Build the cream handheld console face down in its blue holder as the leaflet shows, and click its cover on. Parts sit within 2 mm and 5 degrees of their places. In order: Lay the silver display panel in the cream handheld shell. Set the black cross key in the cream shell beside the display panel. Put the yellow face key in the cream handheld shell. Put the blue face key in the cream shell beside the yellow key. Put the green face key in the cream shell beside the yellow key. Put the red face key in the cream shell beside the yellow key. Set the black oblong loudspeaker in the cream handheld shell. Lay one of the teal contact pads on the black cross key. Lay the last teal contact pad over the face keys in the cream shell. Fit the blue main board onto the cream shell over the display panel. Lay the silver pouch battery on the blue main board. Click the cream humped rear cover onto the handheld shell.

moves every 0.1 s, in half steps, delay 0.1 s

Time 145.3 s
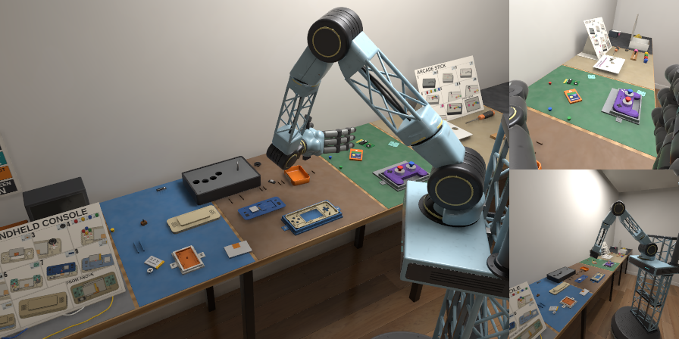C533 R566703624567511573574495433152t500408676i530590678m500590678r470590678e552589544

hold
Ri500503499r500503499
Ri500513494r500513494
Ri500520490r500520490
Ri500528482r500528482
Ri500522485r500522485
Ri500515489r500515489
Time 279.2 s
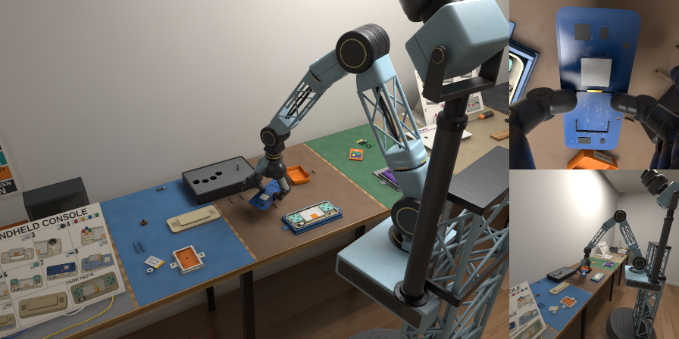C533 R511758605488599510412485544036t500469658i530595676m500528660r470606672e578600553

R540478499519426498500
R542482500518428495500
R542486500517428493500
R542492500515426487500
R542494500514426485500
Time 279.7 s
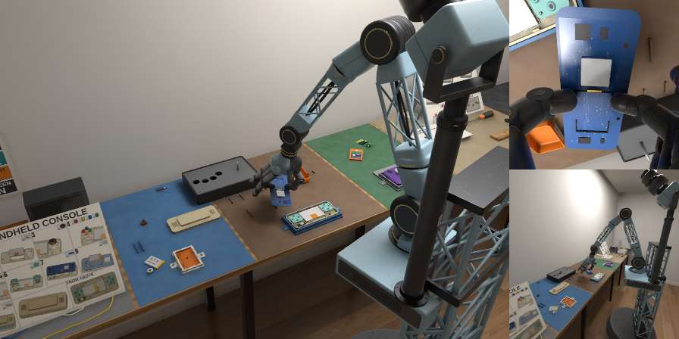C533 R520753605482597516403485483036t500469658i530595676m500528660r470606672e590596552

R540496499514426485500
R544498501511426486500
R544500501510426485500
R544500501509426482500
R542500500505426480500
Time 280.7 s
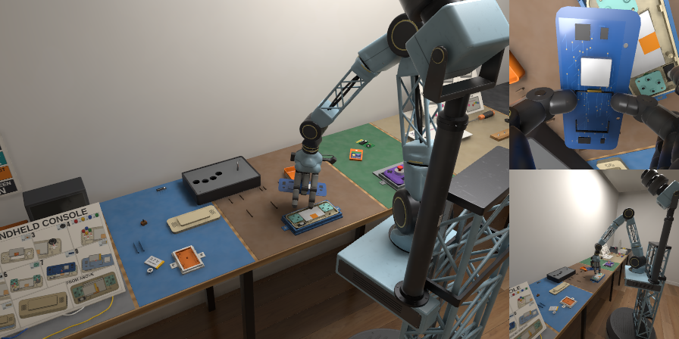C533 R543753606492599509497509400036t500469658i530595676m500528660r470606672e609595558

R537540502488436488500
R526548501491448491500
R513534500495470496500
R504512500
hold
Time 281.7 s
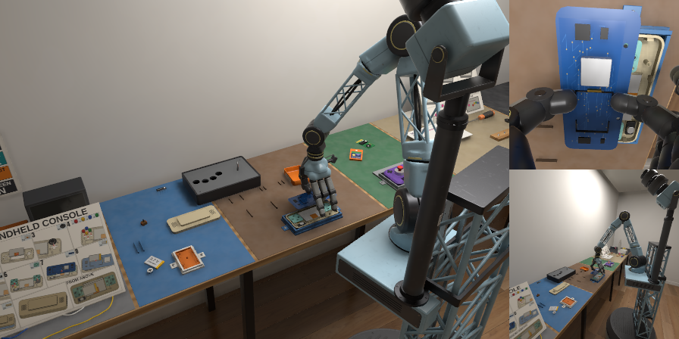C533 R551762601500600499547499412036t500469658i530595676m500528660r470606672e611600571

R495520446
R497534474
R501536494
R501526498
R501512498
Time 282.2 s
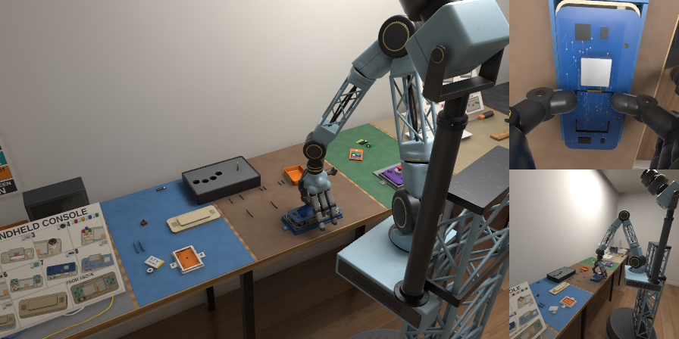C533 R550769590501600500546500411036t500469658i530595676m500528660r470606672e604600570

hold
hold
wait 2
R500502500
R500504500
R500506500
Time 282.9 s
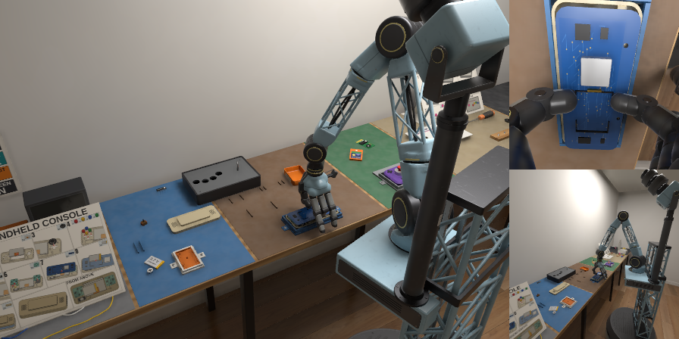C533 R550770590501600500546500411036t500469658i530595676m500528660r470606672e603601571

R500506500
R500506500
hold
hold
Rt500502499m500497499r500501499
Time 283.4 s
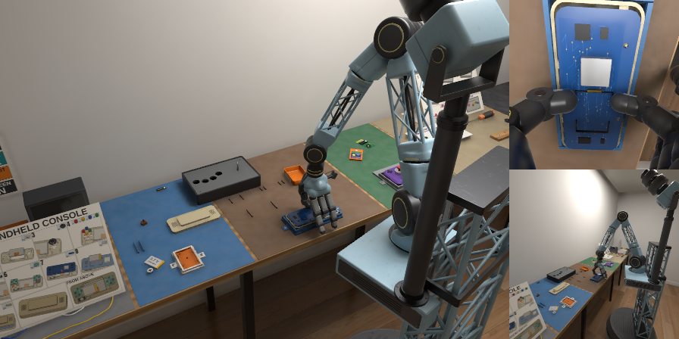C533 R550771590501600500546500411036t500469658i530595676m500528660r470605672e603601572

Rt500501500m500499500r500501500
Rt500499500m500501500r500501500
hold
Rt500498500m500502500
Rt500497500i500502499m500503500r500501499
Rt500497500
Rt500497500m500503500
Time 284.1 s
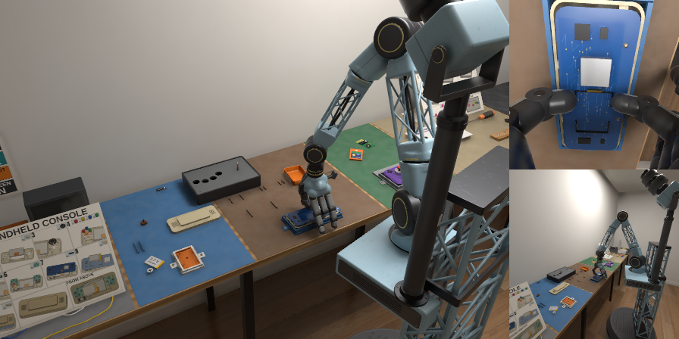C533 R550771590501600500546500411038t500468658i530595676m500529659r470605672e603601571

R500500500
R500496500t500498501m500502501
R500488500
R500478500t500500501i500511495m500500501r500511493
R500466500t500501500i500519490m500499500r500509494
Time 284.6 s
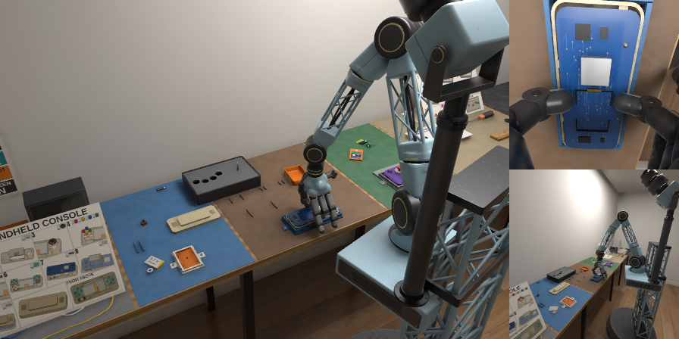C533 R550770590501600500546500411044t500465658i530596675m500532660r470602674e603601571

R500456500i500517490r500516489
R500460500i500516489r500510493
R500480500i500511491
Ri500509493r500510491
Rr500506495
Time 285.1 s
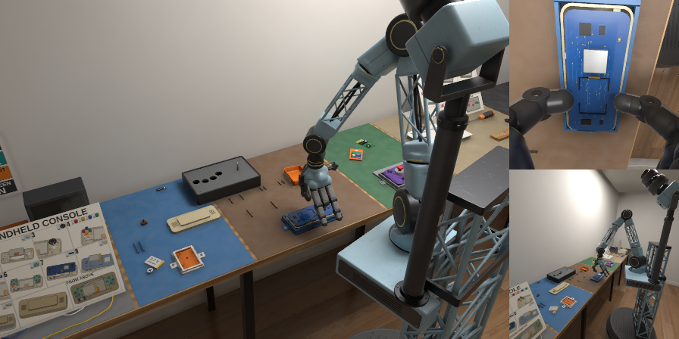C533 R550762590501600501546500411043t500466658i530621661m500532660r470616665e609597564

Ri500505496r500507494
R487496494501508503500i500503497
R462488486503522504500r500502498
R442486477505532507500
R437494474507538512500
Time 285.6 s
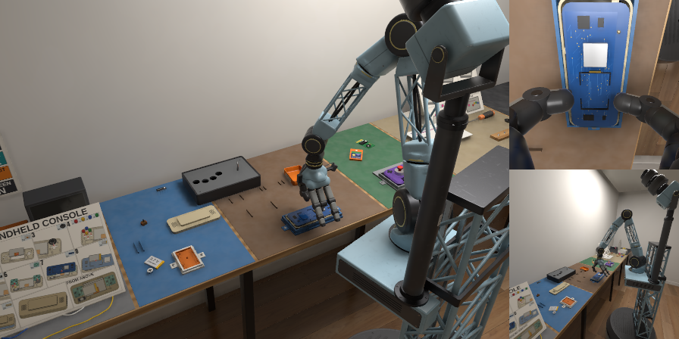C533 R545760588499600502537502407043t500466658i530624657m500532660r470624658e605596561

R439500475508540515500
R441500476506540516500e469498481
R435500473502544514500e469502490
R432502474498548513500
R428502474495552511500
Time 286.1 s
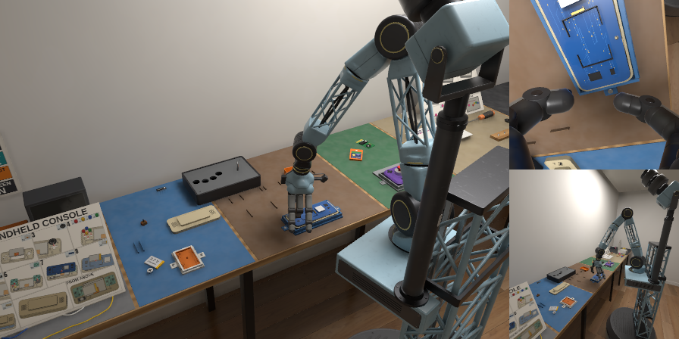C533 R530760582490599509503509400043t500466658i530625657m500532660r470624657e598595556

R426502473493558510500
R424500473490562511500
R424502470489564513500
R422502469489566513500
R423500472488570512500
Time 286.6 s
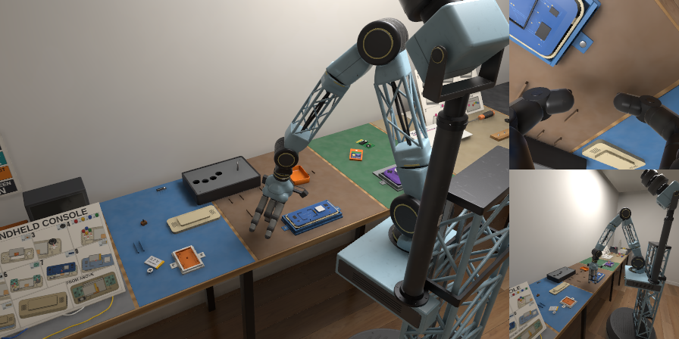C533 R509761574484598509446499416043t500466658i530625657m500532660r470625657e581598551

R423500472488572512500
R423502472487572514500
R419502470484574515500
R419502470484574515500
R421500471482574514500
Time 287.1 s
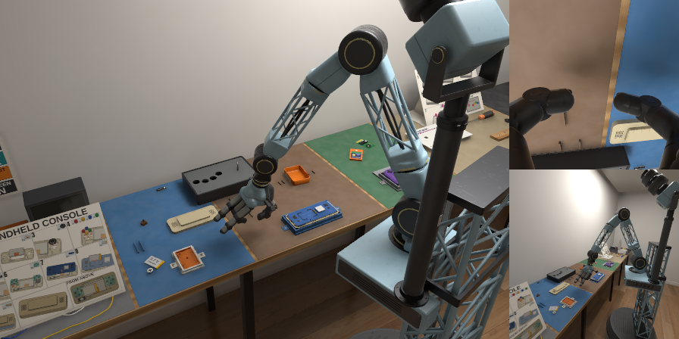C533 R490761566480598508409484462043t500466658i530625657m500532660r470625657e570600545

R422500469482574514500
R421500471481576513500
R421502471481574513500
R421502471480574515500
R419502470480574515500
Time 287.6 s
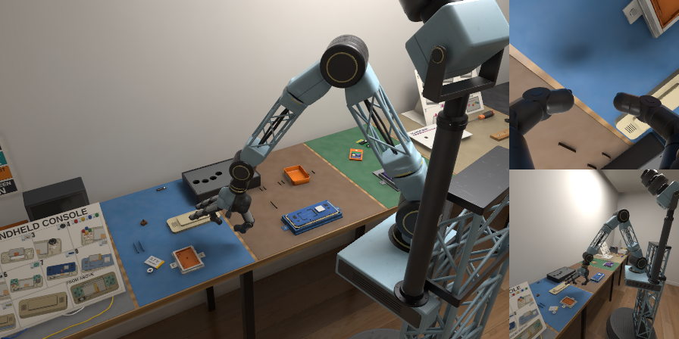C533 R469761558475596507409474531043t500466658i530625657m500532660r470625657e557605536

R417500469478574514500
R415500468478572514500
R417502469475572515500
R414502467474574512500
R409502467475574506500
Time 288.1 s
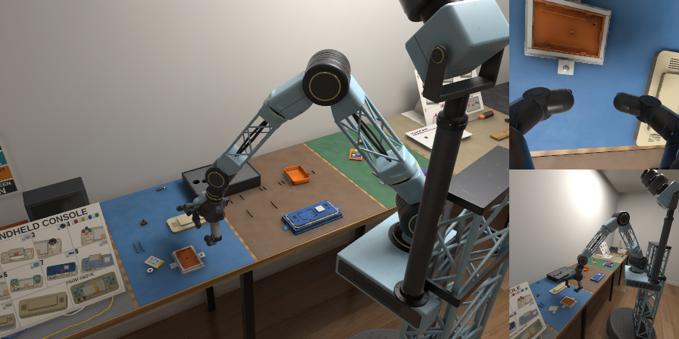C533 R447761550468595506453479585043t500466658i530625657m500532660r470625657e544611524

R404500465475570497500
R406500466477566487500
R410500470480562477500
R420502473485552475500
R429502477490542475500
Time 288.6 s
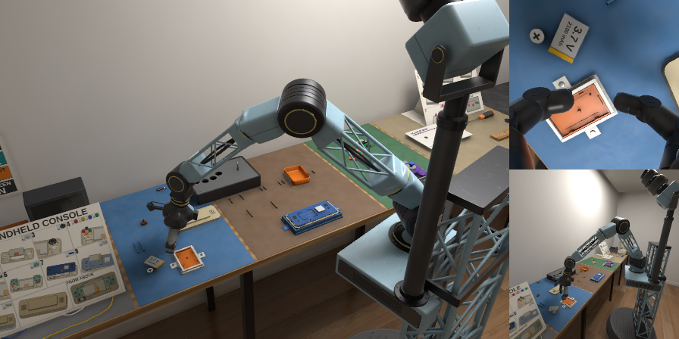C533 R423761541479598503513500599043t500466658i530625657m500532660r470625657e526627509

R436504480492538474500
R442518481494534480500
R452536484497530488500
R472530489499520497500
hold
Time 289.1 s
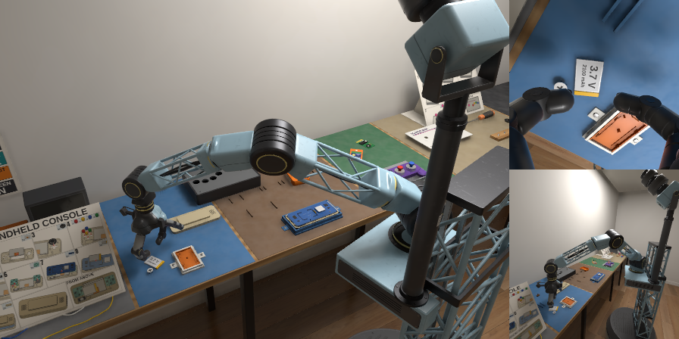C533 R408765535500600500546500589043t500466658i530625657m500532660r470625657e509651505

hold
hold
R499502502
hold
R502506501
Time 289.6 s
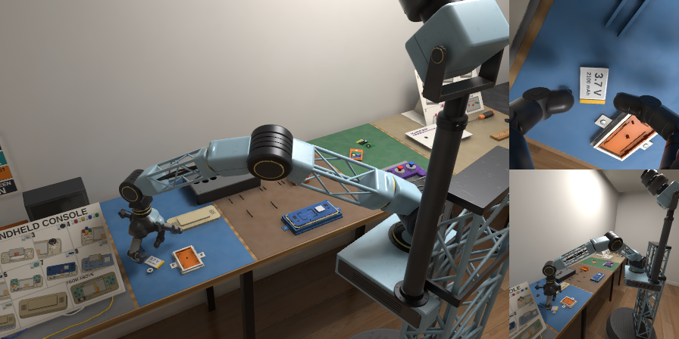C533 R406767534500600500549500587043t500466658i530625657m500532660r470625657e508653504

R499524502
R499540502499502497500
R499544502
R499534502
R500522500
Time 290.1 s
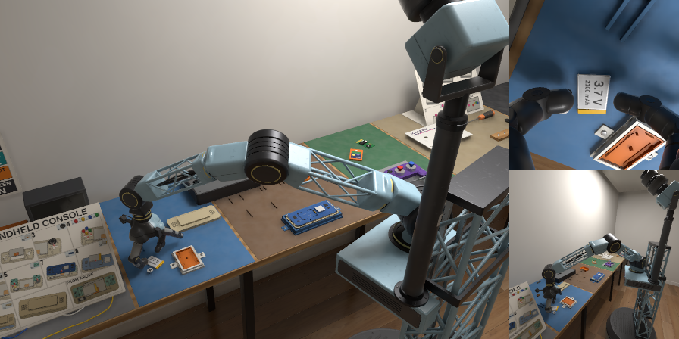C533 R406775535501600500550500587043t500466658i530625657m500532660r470625657e506658505

R502514501
R500506500
R500500500
hold
hold
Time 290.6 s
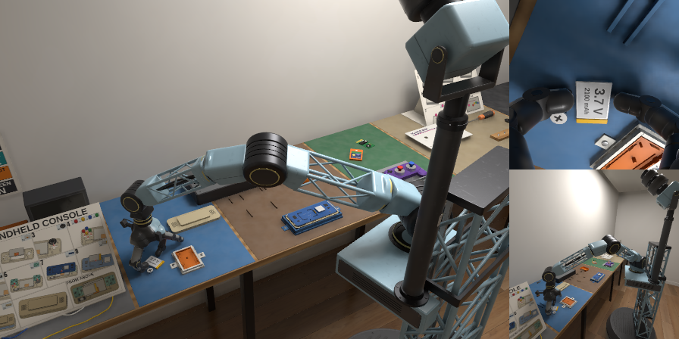C533 R406777535501600500550500587043t500466658i530625657m500532660r470625657e505659505

Rt500504500m500497500
R502498501t500506500m500495500
R503498499m500495500
Rt500505500m500495500
Rm500495500
Rt500498500m500499500
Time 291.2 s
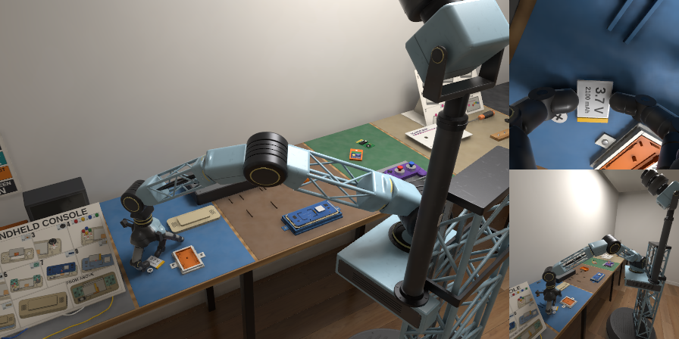C533 R406777534501600500550500587032t500471659i530625657m500527660r470625657e506659505

Rt500500498i500497502m500497498r500498502
Rt500501498i500493506m500495498r500493506
Ri500493506
Rt500503499i500492506m500495499r500492506
Ri500492506r500492506
Rt500504499i500492506r500492506
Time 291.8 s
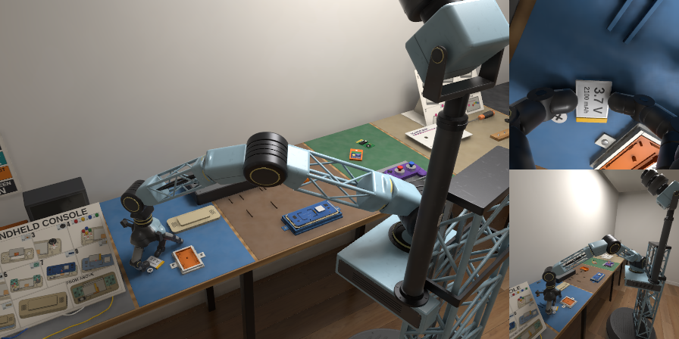C533 R406777534501600500550500587032t500470658i530618663m500525660r470618663e506659505

Ri500492505r500492505
Ri500492505r500492505
R500500500i500492505m500495498r500492505
R498498499i500492505r500492505
R498494499499500502500
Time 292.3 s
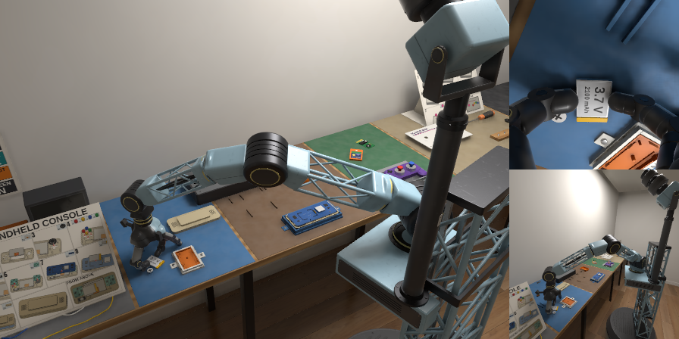C533 R406777535501600500550499587032t500471658i530610668m500526660r470610668e506659505

R500486500i500492504r500493504
R500476500
R500466500
R500466500i500499501r500497501
hold
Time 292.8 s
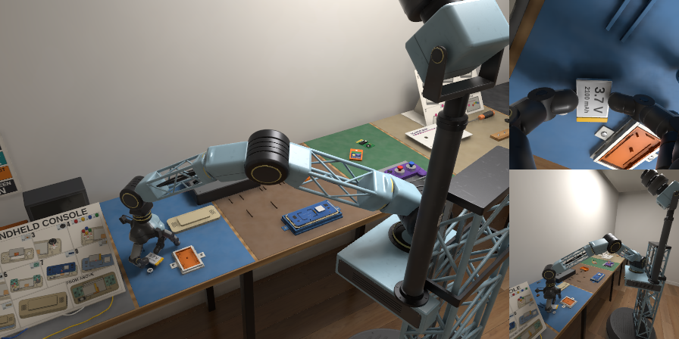C533 R406772535500600500550500587032t500471658i530600673m500526660r470602673e507656505

R502492501
hold
R500498500
R507492503499498502500
R522470509500496504500
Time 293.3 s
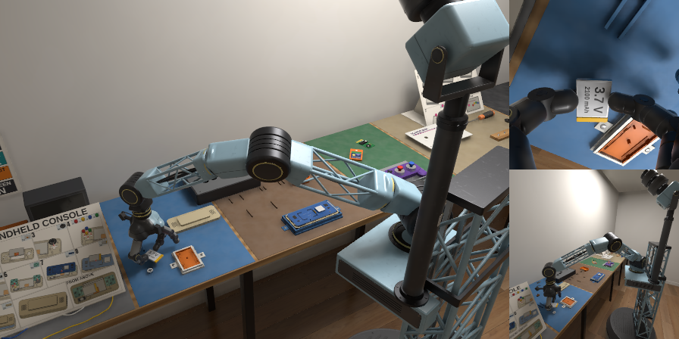C533 R406769534500600500550500587032t500471658i530600674m500526660r470599674e507655505

R541450515502492510500
R552444516504490520500e561404483
R558452519505490527500e574396485
R559458520506490529500
R570462525509488528500
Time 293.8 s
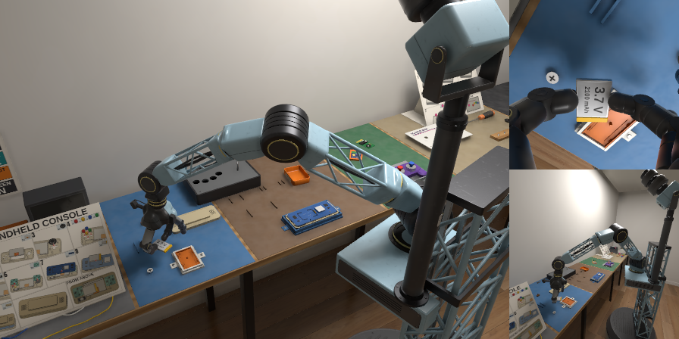C533 R416760538487599501543504590032t500471658i530600674m500526660r470599674e520636503

R582470528509486527500
R591476528510484525500e585416525
R602486538510482516500
R612496539513480504500
R616500545513478495500
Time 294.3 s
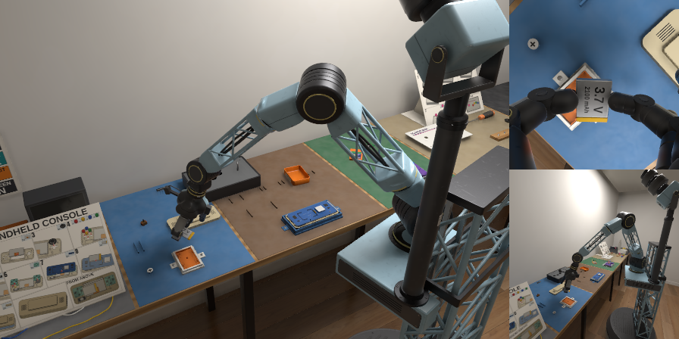C533 R440752547463593506528505596032t500471658i530600674m500526660r470599674e546610511

R617498543511476490500
R615498542509476486500
R615500542510476485500
R615500542510476485500
R616500545510476485500
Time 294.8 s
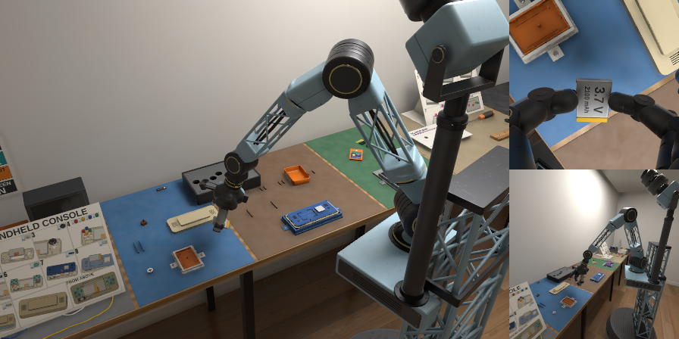C533 R467752557468594509508494599032t500471658i530600674m500526660r470599674e558602518

R616500545509474486500
R615500542509474486500
R615500542508476484500
R614498544507476481500
R614498544504476478500
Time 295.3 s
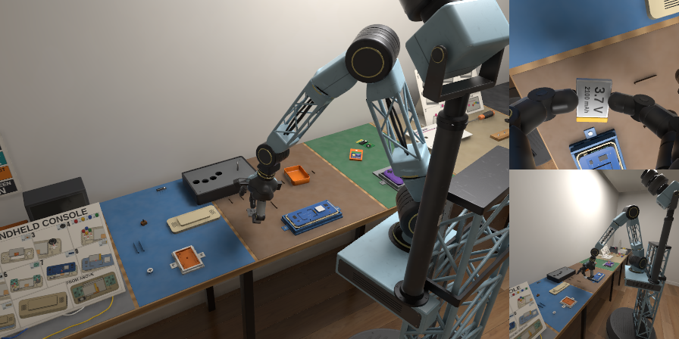C533 R497753569476597511484485598032t500471658i530600674m500526660r470599674e574595524

R613500546499478475500
R613502546495480473500
R611508547492480474500
R608528543493482479500
R595548537493484483500
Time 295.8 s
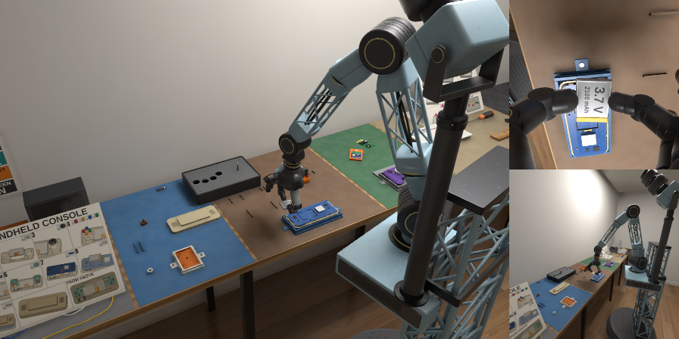C533 R527753580493600506462491592032t500471658i530600674m500526660r470599674e583592529

R566560525496488489500
R540556515500492496500
R516532508
R505510503
hold
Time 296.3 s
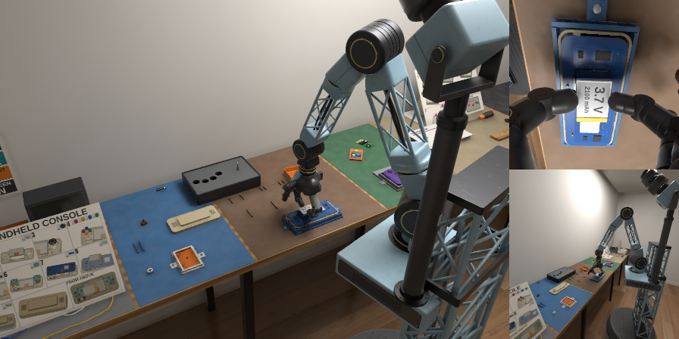C533 R542765586500600503452497588032t500471658i530600674m500526660r470599674e577596539

hold
R498508499498502499500t500503499m500494497
R499516497e484508506
R499516497e484508506
R499512497e489506504
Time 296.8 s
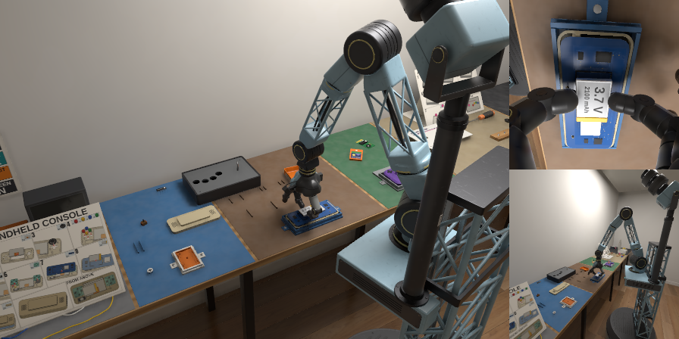C533 R542767586500600503453498588032t500470658i530600674m500525660r470599674e575597540

Re496502505
hold
hold
R502500501
hold
hold
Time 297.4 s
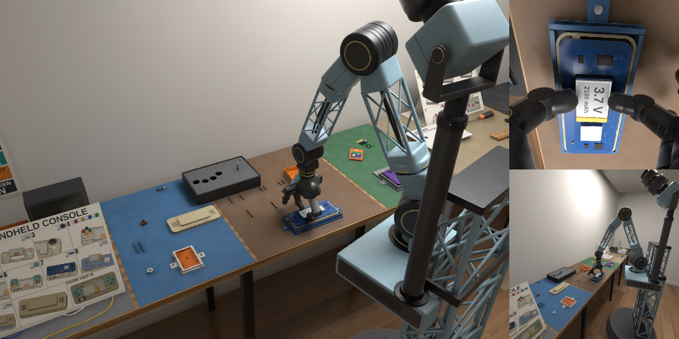C533 R542769586500600503453498588032t500470658i530600674m500525660r470599674e574598541

R502502501
R502504501
R500504500
R501504498
hold
R500502500
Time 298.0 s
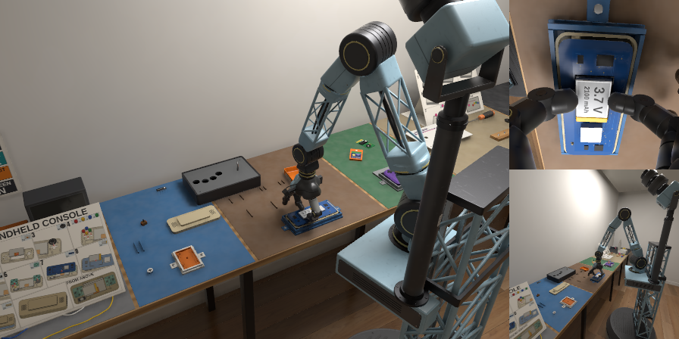C533 R542770585500600503453498588032t500470658i530600674m500525660r470599674e573598541

hold
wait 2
Rt500502499m500496498
Rt500501500m500499500
Rt500499500m500501500
hold
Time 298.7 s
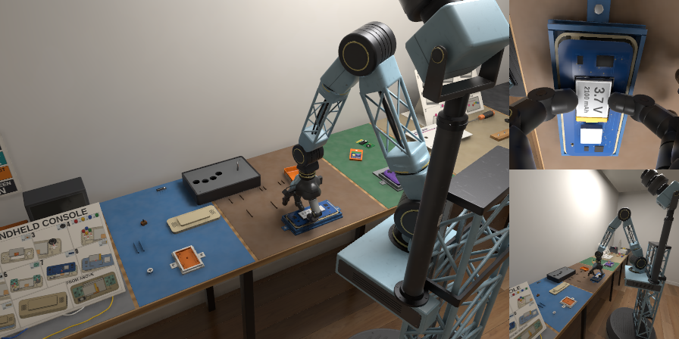C533 R542770585500600503453498588032t500470659i530600674m500525660r470599674e573598541

Rt500498500m500502500
Rt500497500i500509495m500504500r500509495
Ri500516490r500515491
Ri500516490m500503500r500516490
Ri500515489r500514491
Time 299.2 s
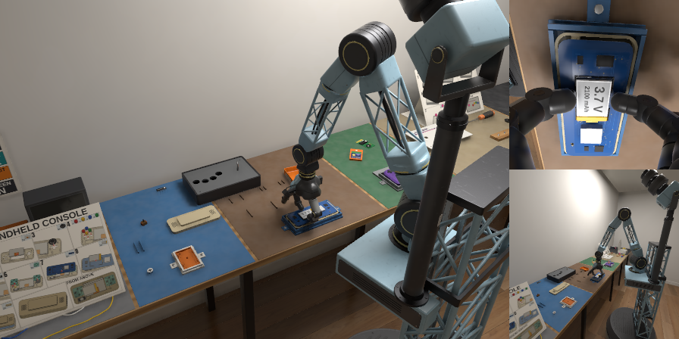C533 R542770585500600503453498588038t500468658i530613666m500529660r470612667e573598541

Ri500510492r500511492
Ri500507494r500508493
R500496500i500504496r500505496
R500490500t500501500
R502482501
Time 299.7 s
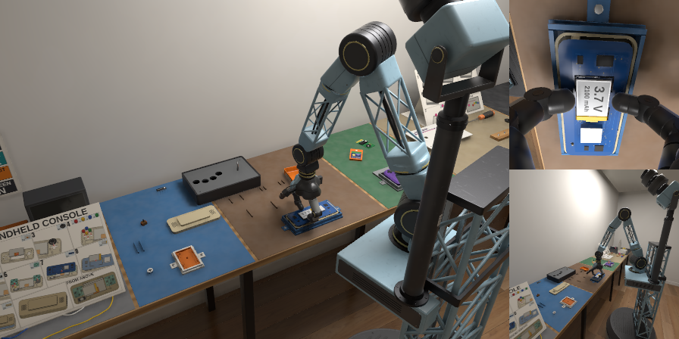C533 R542769585500600503453498588040t500467658i530623658m500530660r470624658e573598541

R502474501i500501499
R500462500
R498456499
R500468500
hold
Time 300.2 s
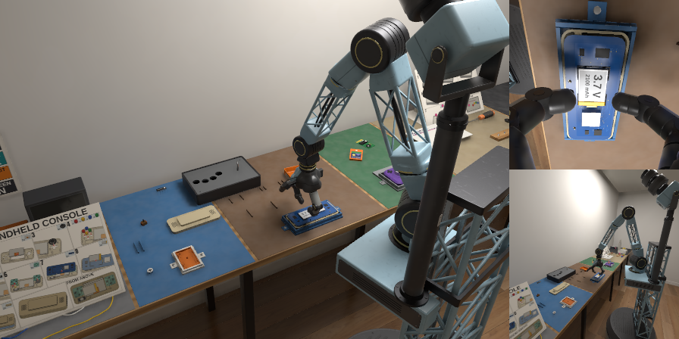C533 R543760585500600503453498588039t500468658i530624657m500530660r470625657e581594535

hold
hold
R471492500503484504500t500498500m500501500
R439486502507464508500t500495500m500505500
R414490503514444511500t500495501m500505501
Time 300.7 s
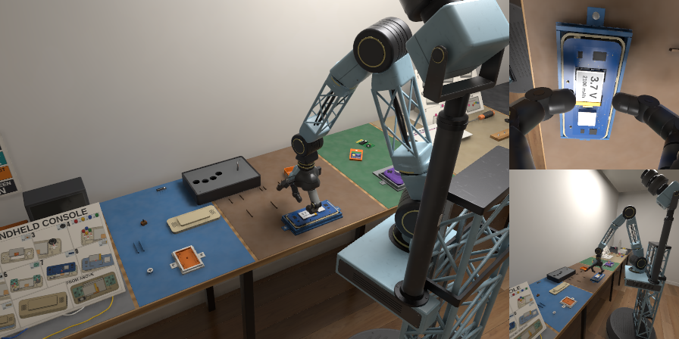C533 R539759586498600504447496584040t500467658i530624657m500530660r470625657e581594535

R406498501519432516500t500496501
R403502504518424513500m500502501
R404500505515422505500
R406502506513420500500
R410502503513420500500
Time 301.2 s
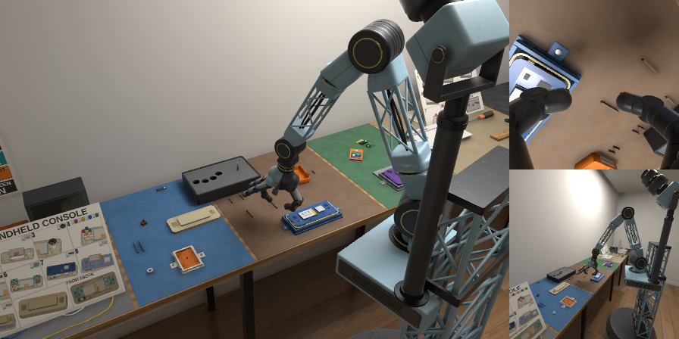C533 R514759587485598512408481534049t500463659i530624657m500535661r470625657e577595538

R415502506513420500500
R416502504516422499500
R418502505517422497500e472520526
R419500503519422498500
R420500504519422498500
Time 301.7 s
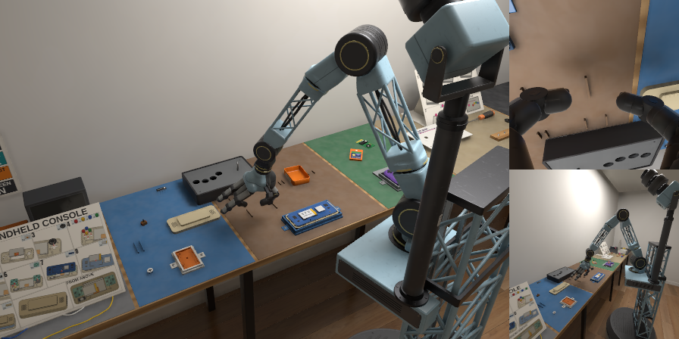C533 R492759587478597513409485462049t500463659i530624657m500535661r470625657e570600546

R420502506521422497500
R419502503521422497500
R417502502521424497500
R415500506520424494500
R411502506519424489500
